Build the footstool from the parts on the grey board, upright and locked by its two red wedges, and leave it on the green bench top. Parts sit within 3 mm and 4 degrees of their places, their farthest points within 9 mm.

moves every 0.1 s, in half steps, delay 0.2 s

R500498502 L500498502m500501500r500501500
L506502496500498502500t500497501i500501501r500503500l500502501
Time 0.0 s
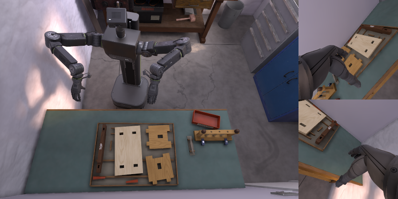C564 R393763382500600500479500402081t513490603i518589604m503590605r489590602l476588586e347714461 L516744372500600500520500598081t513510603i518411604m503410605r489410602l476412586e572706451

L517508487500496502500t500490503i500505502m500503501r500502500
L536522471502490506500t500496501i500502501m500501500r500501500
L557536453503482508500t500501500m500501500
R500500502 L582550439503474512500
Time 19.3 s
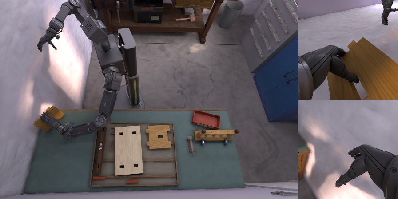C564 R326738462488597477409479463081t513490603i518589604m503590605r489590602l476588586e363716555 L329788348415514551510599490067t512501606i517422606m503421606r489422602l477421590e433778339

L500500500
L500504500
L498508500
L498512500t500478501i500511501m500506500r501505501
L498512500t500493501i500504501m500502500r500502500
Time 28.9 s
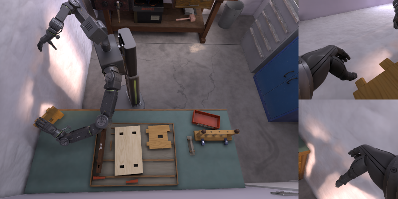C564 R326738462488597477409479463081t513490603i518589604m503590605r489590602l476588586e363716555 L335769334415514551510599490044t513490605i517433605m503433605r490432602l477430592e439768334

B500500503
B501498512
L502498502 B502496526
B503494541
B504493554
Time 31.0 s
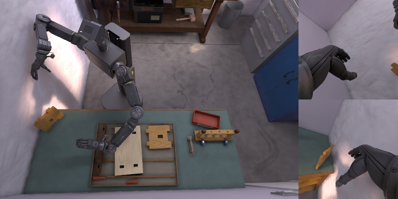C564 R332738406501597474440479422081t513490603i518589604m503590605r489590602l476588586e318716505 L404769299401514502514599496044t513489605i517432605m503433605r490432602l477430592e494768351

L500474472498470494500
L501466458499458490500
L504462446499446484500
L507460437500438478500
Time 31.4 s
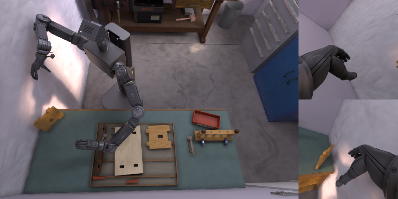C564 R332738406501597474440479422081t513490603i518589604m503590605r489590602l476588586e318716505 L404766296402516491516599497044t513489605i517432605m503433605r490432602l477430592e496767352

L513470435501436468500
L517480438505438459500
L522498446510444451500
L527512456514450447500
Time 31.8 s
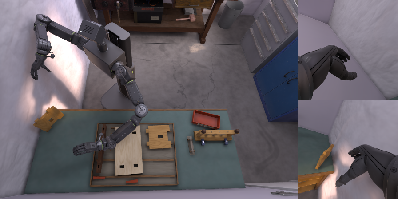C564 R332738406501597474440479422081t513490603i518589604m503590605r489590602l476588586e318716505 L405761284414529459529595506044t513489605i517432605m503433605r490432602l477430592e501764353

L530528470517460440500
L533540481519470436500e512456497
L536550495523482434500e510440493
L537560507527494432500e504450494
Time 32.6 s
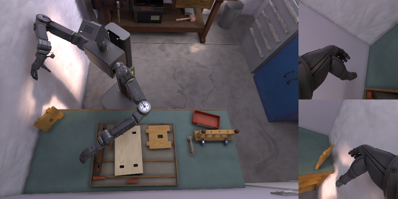C564 R332738406501597474440479422081t513490603i518589604m503590605r489590602l476588586e318716505 L417776277471582451578550537044t513489605i517432605m503433605r490432602l477430592e506753354

L531574568535548455500
L530570572535552461500
L526562570532552469500
L523554562528548478500
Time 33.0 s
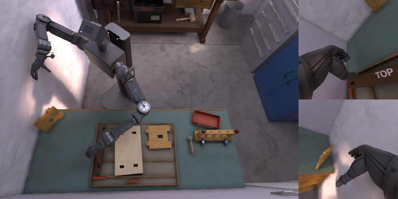C564 R332738406501597474440479422081t513490603i518589604m503590605r489590602l476588586e318716505 L424790287490596473596517524044t513489605i517432605m503433605r490432602l477430592e505752353

L518540549523538486500
L513526535515528491500
L508514519510516495500
hold
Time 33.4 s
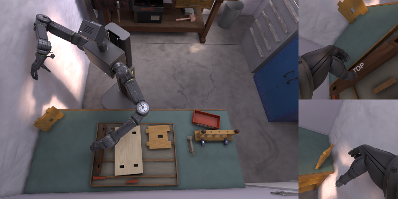C564 R332738406501597474440479422081t513490603i518589604m503590605r489590602l476588586e318716505 L428799297497600491600503499044t513489605i517432605m503433605r490432602l477430592e503754352

hold
hold
L500504502
L502508502
L504518502
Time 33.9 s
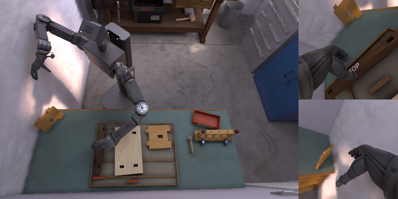C564 R332738406501597474440479422081t513490603i518589604m503590605r489590602l476588586e318716505 L428800299498600494600501493044t513489605i517432605m503433605r490432602l477430592e502755352

L504524502500500498500
L504534502
L502536502
L502536500
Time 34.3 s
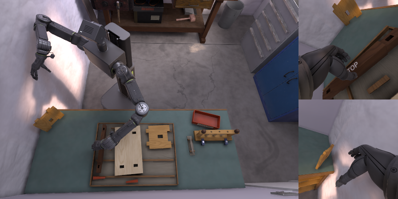C564 R332738406501597474440479422081t513490603i518589604m503590605r489590602l476588586e318716505 L429803299498600494600501494044t513489605i517432605m503433605r490432602l477430592e502755352

L502530500
L502522500
L500512502
L500506502
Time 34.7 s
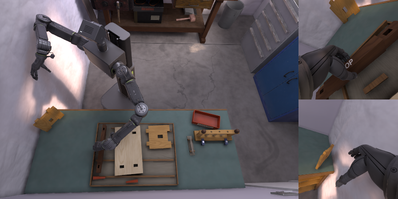C564 R332738406501597474440479422081t513490603i518589604m503590605r489590602l476588586e318716505 L429809299499600494600501494044t513489605i517432605m503433605r490432602l477430592e502757352

hold
hold
Lt500497500i500503500m500503500r500503500l500503500
Lt500492500i500508500m500508500r500508500l500509500
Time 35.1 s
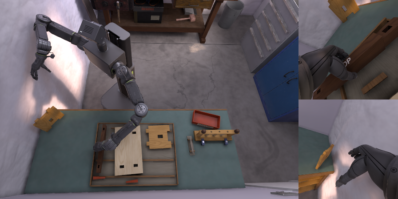C564 R332738406501597474440479422081t513490603i518589604m503590605r489590602l476588586e318716505 L429811299499600494600500494044t513489605i517432605m503433605r490432602l477430592e501758352

Lt500488500i500512500m500512500r500512500l500512500
Lt500489500i500512500m500512500r500512500l500512500
Lt500490500i500505500m500505500r500505500l500505500
Lt500500499i500501500m500501500r500505500l500505500
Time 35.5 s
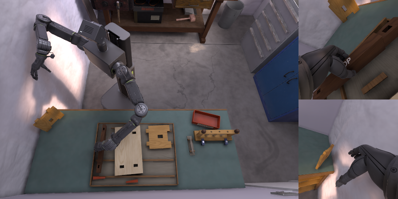C564 R332738406501597474440479422081t513490603i518589604m503590605r489590602l476588586e318716505 L429811299499600494600500494026t513481605i517442605m503442605r490441602l477440592e501758352

Lt500493498i500503499m501501499r500504500
Lt501487496i500507498m501504498r500502499
Lt501483495i500509497m500504498r500503499
Ll500501500
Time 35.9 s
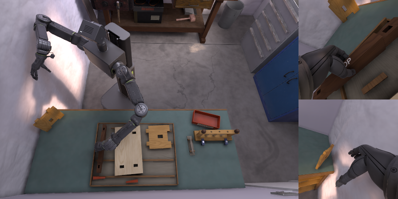C564 R332738406501597474440479422081t513490603i518589604m503590605r489590602l476588586e318716505 L429811299499600494600500493022t513479604i517444605m504444605r489446603l477446592e501758352

Lt501483496i500509498m500505499r500502499l500502500
Ll500501500
hold
Lt501484495l500501500
hold
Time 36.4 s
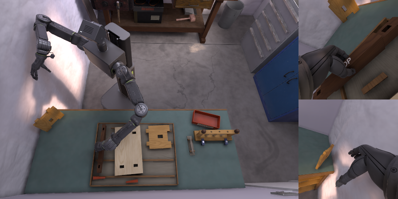C564 R332738406501597474440479422081t513490603i518589604m503590605r489590602l476588586e318716505 L429811299499600494600500493021t513478605i518444606m503445606r489446602l477447592e501758352

L500496502
L500494502
L500490502
L500484502
L500478504
L500474504
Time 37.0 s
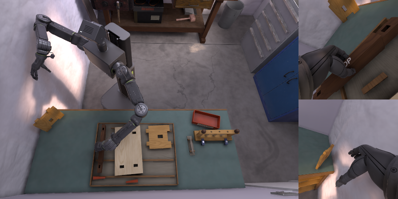C564 R332738406501597474440479422081t513490603i518589604m503590605r489590602l476588586e318716505 L429811299499600494600500494021t514478604i518444606m503445606r489446602l477447592e501758352

L500474504t499484495m500505498r500501500l501502500
L500474502
L500480502
hold
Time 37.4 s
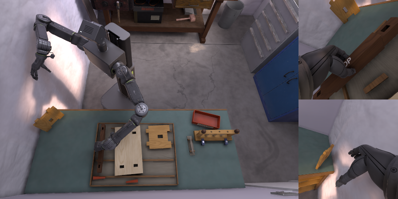C564 R332738406501597474440479422081t513490603i518589604m503590605r489590602l476588586e318716505 L429807299499600494600500493021t514478604i518444606m503445606r489446602l477447592e502757352

hold
hold
hold
R506500502498500494500
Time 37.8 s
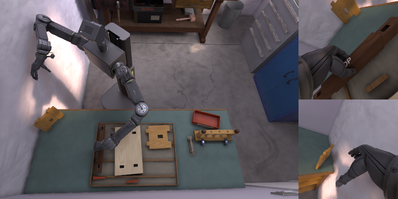C564 R332738406501597474440479422081t513490603i518589604m503590605r489590602l476588586e318716505 L429805299499600494600500494021t514478604i518444606m503445606r489446602l478448592e502756352

R520504496497500482500
R541508487493502460500
R565508479489506435500e495502488
R588504471485510407500e493508485 L500496502t498484495i499510497r501502500
R606490468485518381500e492510481
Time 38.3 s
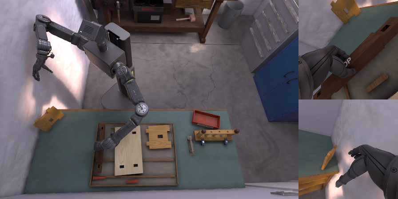C564 R337739404513595472437486423081t513490603i518589604m503590605r489590602l476588586e317717505 L429805299499600494600500494021t514478604i518444606m503445606r489446602l478448592e502756352

R615472463491526354500e488514479
R613446459499534328500e488518475
R597418454509544305500e486524473
R566396449523552284500e486528471
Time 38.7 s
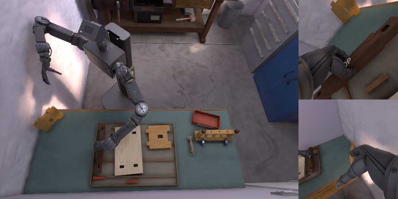C564 R356737398567563461434528430081t513490603i518589604m503590605r489590602l476588586e316718502 L429805299499600494600500494021t513478604i517444605m503445605r490446602l477448592e502756352

R522386442538556266500e486530469
R469392434551558253500
R418418426562556244500
R378460425570554238500
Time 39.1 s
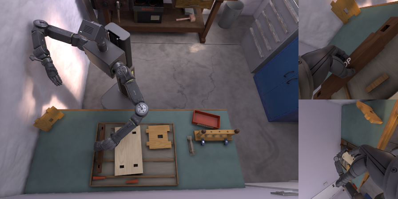C564 R367717387572469438497588453081t513490603i518589604m503590605r489590602l476588586e314721497 L429805299499600494600500494021t513478604i517444605m503445605r490446602l477448592e502756352

R352514427571552234500
R345568440570554236500e488546471
R356616455566558244500
R382650477561562258500
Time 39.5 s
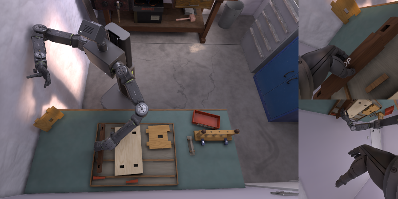C564 R344710373475463410590525465081t513490603i518589604m503590605r489590602l476588586e312727492 L429805299499600494600500494021t513478604i517444605m503445605r490446602l477448592e502756352

R411670497557566277500e494538476
R443674514555570299500e494538480
R468664529550572324500e497532482
R491646539548570350500
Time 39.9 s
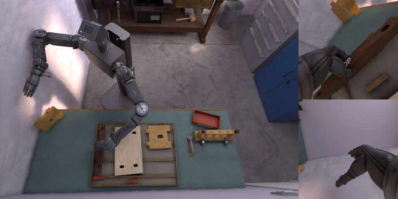C564 R324738369457556429537439430081t513490603i518589604m503590605r489590602l476588586e310735488 L429805299499600494600500494021t513478604i517444605m503445605r490446602l477448592e502756352

R505624542545564378500
R513596539539554407500
R515570533531540433500
R512544525521526456500
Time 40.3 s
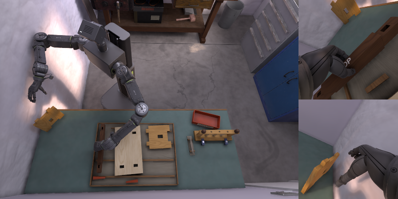C564 R324764375503591459458464417081t513490603i518589604m503590605r489590602l476588586e310740486 L429805299499600494600500494021t513478604i517444605m503445605r490446602l477448592e502756352

R507522515512514477500
Lt497484495r500502499l501502499
hold
hold
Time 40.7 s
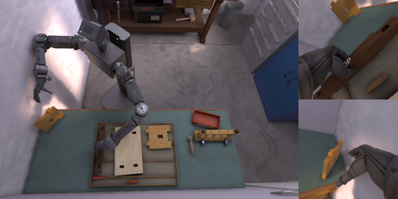C564 R326772379521593469439488422081t513490603i518589604m503590605r489590602l476588586e310742485 L429805299499600494600500494021t513478604i517444605m503445605r490446602l477448592e502756352

hold
R500500494 L490486501500494500500r500501500l501500500
R499504482 L474476502500486500500
R495512460498500496500 L448464504502474502500
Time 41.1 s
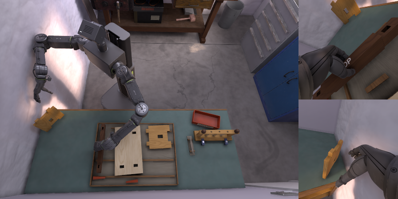C564 R326772379521593469438488422081t513490603i518589604m503590605r489590602l476588586e310742484 L429805299499600494600500494021t513479604i517444605m503445605r490446602l478448592e502756352

R492520444498500494500 L421460512502464502500
R489534431495500490500 L391462523502450502500e456488479
R486548425495498486500 L370470536502442502500e442490476
R484564427495498482500 L357480549502436502500t500484496i500508498m500504499r500502499l500501499e426492474
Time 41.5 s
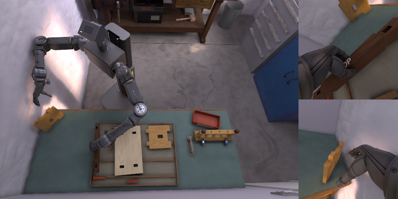C564 R325774372523592469438489422081t513490603i518589604m503590605r489590602l476588586e310743479 L420800299500600495600501509021t512479604i517445605m503445605r490446602l478447592e499756351

R483578435494498478500 L352490560504432502500
R482590447492500477500 L351500566502432504500
R481596457492500477500 L353508568502434504500
R482594469492500477500 L365512565502440504500l499500500
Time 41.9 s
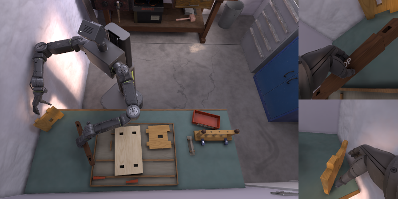C564 R323785359533588467439494421081t513490603i518589604m503590605r489590602l476588586e312748469 L396798307501600498589500545021t512479605i517444605m503445606r490446602l477447591e488754346

R484584481492498481500 L382512559502448504500
R489566489493500485500 L413510547502460502500e400510504
R492546497495500490500 L441506535500472502500e426506506
R496524500498500494500 L468502521500484500500e456502505
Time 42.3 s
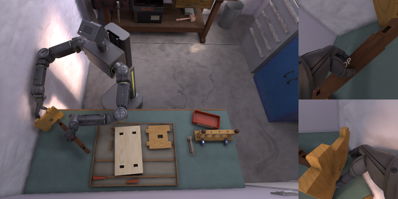C564 R320800354545582464439499421081t513490603i518589604m503590605r489590602l476588586e314758464 L374801317500600500569500572021t512479605i517444606m503445606r490446602l477447591e468757344

Le476504504
hold
hold
hold
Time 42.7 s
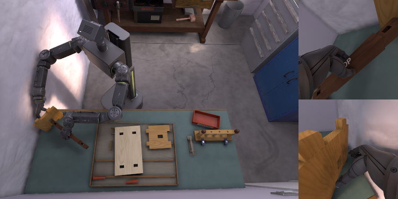C564 R319805353548580463439500421081t513490603i518589604m503590605r489590602l476588586e315761463 L368802320500600500562500579021t512479605i517444606m503445606r489446602l476447591e458758345

R502498502 Lm501505498l501501500
hold
R504498500
R506498500
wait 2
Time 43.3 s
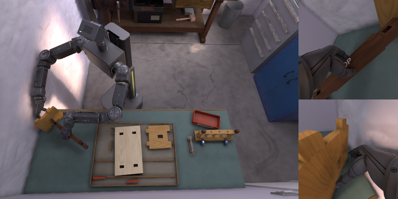C564 R320805353548580463439500421081t513490603i518589604m503590605r489590602l476588586e315761463 L368802320500600500562500579021t512479605i517444605m503445606r490446602l477447591e458758345

hold
R504496502 L500496502
R506498500 L498496502
R510498495 L492496505502502502500
R511498493 L490498505t501484495
